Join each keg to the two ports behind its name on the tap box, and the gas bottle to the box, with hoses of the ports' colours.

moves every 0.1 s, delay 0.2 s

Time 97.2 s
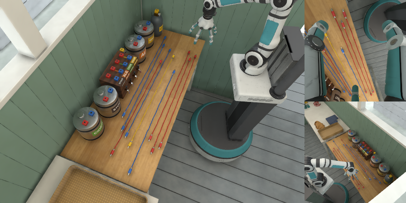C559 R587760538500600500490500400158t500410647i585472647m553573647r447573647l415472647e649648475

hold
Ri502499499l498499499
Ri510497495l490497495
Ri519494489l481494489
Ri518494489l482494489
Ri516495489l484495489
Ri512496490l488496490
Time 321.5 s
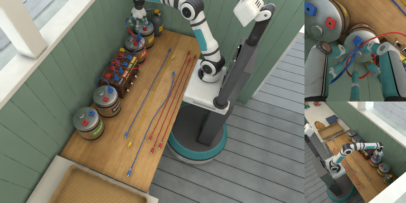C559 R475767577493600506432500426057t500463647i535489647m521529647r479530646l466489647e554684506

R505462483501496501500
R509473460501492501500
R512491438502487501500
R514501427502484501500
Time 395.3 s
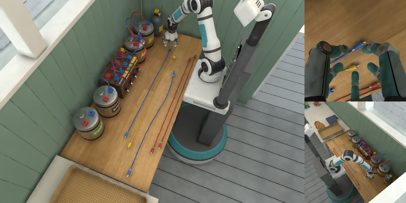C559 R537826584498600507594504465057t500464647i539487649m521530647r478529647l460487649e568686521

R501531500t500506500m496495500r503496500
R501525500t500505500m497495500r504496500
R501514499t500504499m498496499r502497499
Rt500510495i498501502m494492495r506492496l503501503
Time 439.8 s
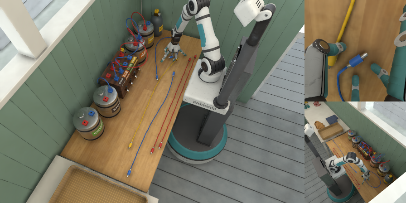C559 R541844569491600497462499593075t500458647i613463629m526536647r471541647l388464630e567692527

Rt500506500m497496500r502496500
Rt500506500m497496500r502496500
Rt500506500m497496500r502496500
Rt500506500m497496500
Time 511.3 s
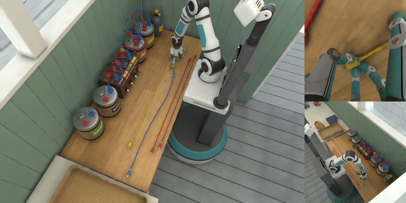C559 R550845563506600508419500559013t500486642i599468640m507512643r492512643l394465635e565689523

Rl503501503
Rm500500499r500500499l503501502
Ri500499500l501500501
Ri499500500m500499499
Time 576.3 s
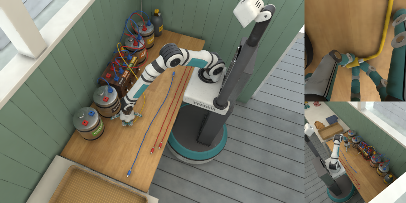C559 R454845417489599498514500401013t500486646i602467638m509513645r493511646l398467638e524707443

Rl496499497
Rt500500499i499500501m501501499r500501499
Rt500500499i499501501m501501500r500500499
Rt500498499m502503500r498502499
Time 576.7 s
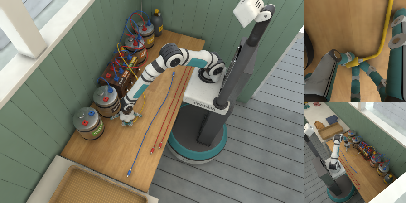C559 R454845417489599499514500401017t500483646i603466637m510514646r492513647l396467637e524707443

Rt500493500m505506501r494507500l497499498
Rt500492500i507498494m506508501r494507500l495498495
Rt500494501i508497493m507508502r495505501l494498495
Rt500498501i508497492m506507502l496498496
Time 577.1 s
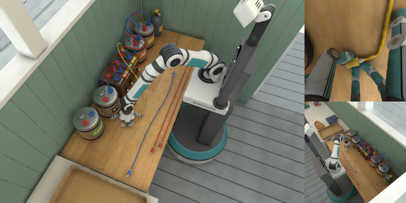C559 R454845417489599499514500401025t500479646i603467638m512517645r489517646l394466635e524707443

Ri508497493m504504502l495498495
Rt500502499i505498495m501500501r502498499
Rt500508496i502499498m497495498r505493496l499500499
Rt500513493i497501503m494491496r508490494l503501502
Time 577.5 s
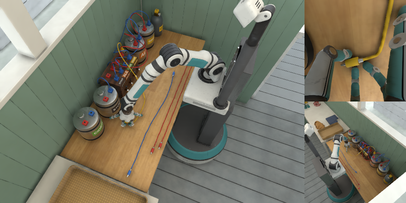C559 R454845417489599499514500401034t500476646i608465633m515521645r486520647l390464632e524706443

Rt500514493i495502504m492489495r508489494l505502504
Rt500519488i495502504m489484490r511485490l504501503
Rt500521485i496502503m488484487r512483486l502501502
Rt500516489i494502504m491488491r509487490l501500501
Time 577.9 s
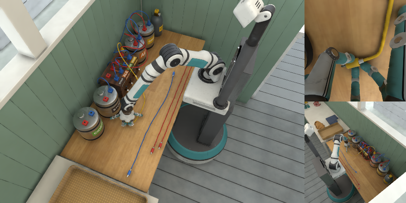C559 R454845417489599499514500401016t500485642i606466635m510514643r491513643l397467638e524707443

Rt500516490i494502504m491488492r509486491l501500500
Ri494502504
Ri494502504r509486490
Ri493502504m491487490r510485489
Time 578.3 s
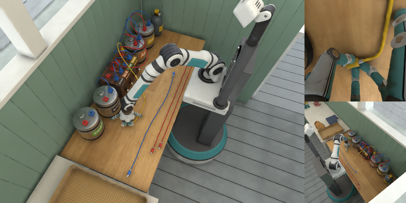C559 R454845417489599499514500401014t500486641i602467638m510514642r492512643l399467639e524707443

hold
Rt500520486i493502504m489484488r511482486l496499497
Rt500523483i493502504m487482486r513480484
Rt500526480m485480483r514478481
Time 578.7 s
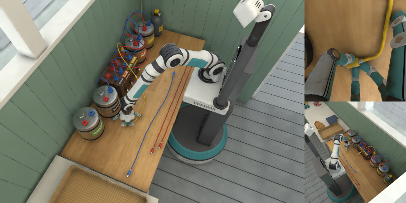C559 R454845417490599499514500401014t500486642i600468639m510513643r492512643l404469643e524707443

hold
Rm485479483
Ri493502504
hold
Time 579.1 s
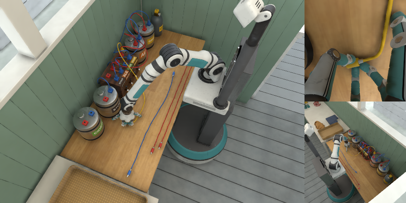C559 R454845417490599499514500401013t500487642i598468640m509513643r492512643l405469643e524707443

Rl492497494
hold
Ri494502503
Rl492497494
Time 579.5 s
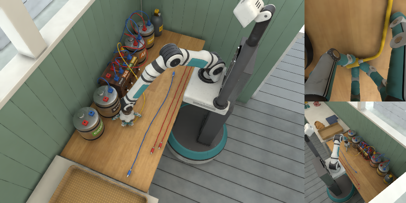C559 R454845417490600499514500401013t500487642i598468640m509513643r492512643l403468642e524707443

Ri495502503l492498494
Rl492498494
Ri496501502l492498494
Rl492497494
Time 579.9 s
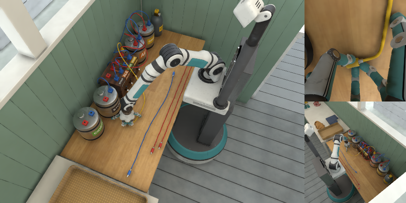C559 R454845417490600499514500401013t500487642i598468640m509513643r492512643l399467639e524707443

hold
hold
R501499494
R501499488
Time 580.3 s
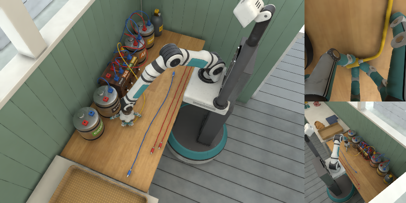C559 R454845417490600499514500401013t500487642i598468640m509513643r492512643l393465634e524707443

R501500485
R501500486
R501500491
hold
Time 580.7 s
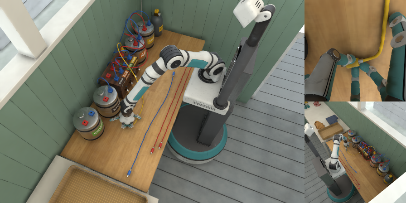C559 R454845412490599499514500401013t500487642i596467640m509513643r492512643l393465634e524707441

R501500500
hold
Rt500520486i498502502m489484488r511483487l496499497
Rt500507496i499501501m496494496r504494496l498499498
Rt500499500i499500500m500501500r500501500l501500500
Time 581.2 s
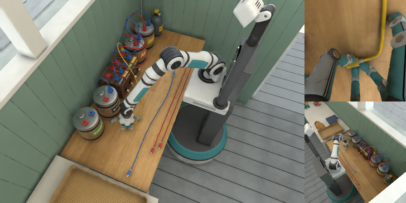C559 R454845411490599499514500401013t500487642i597467640m509513643r492512643l392465634e524708440

Ri499500500
Rt500500499m500500499r500500499l502501502
Rt500500499m500500499r499500499l502501503
Rt500498500m501502500r498502500
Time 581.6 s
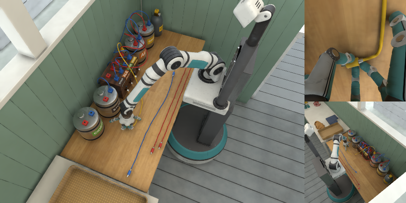C559 R454845411490599499514500401017t500485643i597466640m510515644r491514644l393465634e524708440

Rt500491501i503501499m505507501r494508501l498500499
Rt500483503i511499493m509512502r490513502l495499496
Rt500482503m510513502r490514502l495498496
Rt500484503i514498490m510512502r490513502l495498495
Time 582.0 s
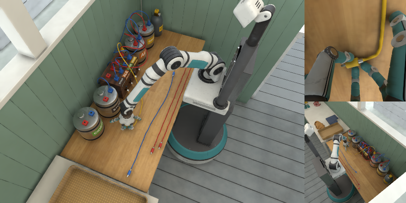C559 R454845411490599499514500401027t500479643i598466639m513518644r488518644l394466635e524708440

Rt500486501i509498493m511514502r492511501
Rt500487501i505499496m513517502r492510501l497499497
Rt500488500m515520501r492510500l496499496
Rt500491501m515521501r494508501
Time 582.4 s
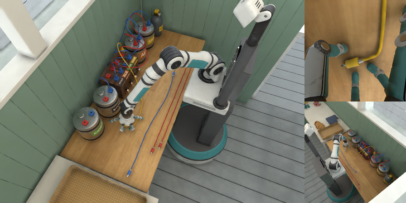C559 R454845411489599498514500401067t500457646i613464629m523532645r476534646l391464632e524708440

Rt500495500m514518500
Rm511515500r498503500
Rt500499500m509511501
Rm506507501
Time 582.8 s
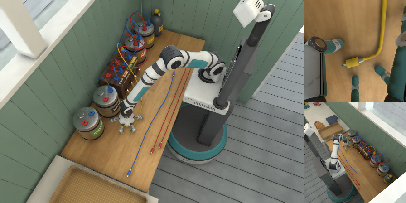C559 R454845411489599498514499401090t500448647i613464629m533546645r470541647l390464632e524708440

Rm504504502
Rm502502502
Rm501500502
Rm500499502
R501502501501501501500m498497502
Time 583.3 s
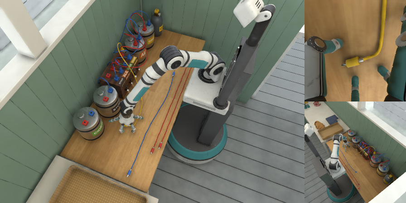C559 R454844411490599498514499401095t500448647i613464629m537550646r469542646l390464632e524708441

R501503501501511501500m497496502
R501503502502519501500m496495501
R500504501502515501500m493495501
Rm491495501
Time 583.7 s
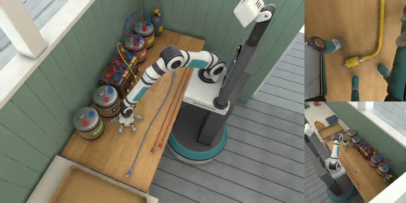C559 R454844411490600498504499400095t500448647i613464629m539547647r469542646l390464632e524708440

Rm491495501
Rm490495500
Rt500502500m494501500r501499500l497499497
Rt500505500m495499500r503496500
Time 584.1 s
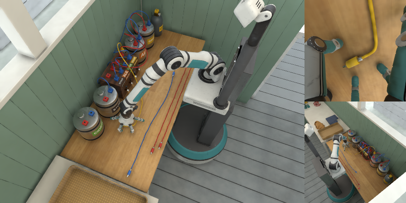C559 R454844410491600499495499400092t500448647i613464629m537544647r469542646l390464632e524708440

R501503502t500505500m495497500
Rt500505500r503496500
Rt500505500m496497500r503496500
Rt500506499r503496500
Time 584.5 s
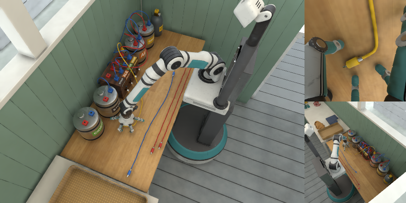C559 R454844411490600499495499400085t500452647i613464629m534544646r471539646l390464632e524708440

Rt500506499r503496500
Rt500505500r503496500
Rt500504500m499501500r503496500
Rt500504500r503496500
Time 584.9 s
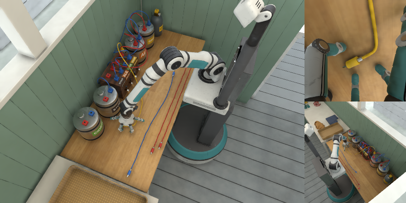C559 R454845411490600499495499400077t500459646i613464629m534544646r475535646l390464632e524708440

Rt500505500m499501501r503496500
Rr503496500
Rt500504500r503496500
Rt500504500r503496500
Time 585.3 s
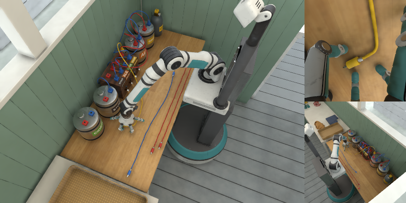C559 R454845411490600500495499400072t500463646i613464629m534545645r477531646l390464632e524708440

Rt500504500r503496500
Rt500504500r503496500
Rt500504500r503496500
Rt500504500r503496500
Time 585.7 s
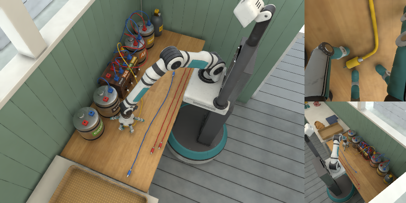C559 R454845411490600500495499400064t500469646i613464629m534545646r481526646l390464632e524708440

Rt500504500r503496500
Rt500504500r503496500
Rt500504500r503496500
Rt500504500r503496500
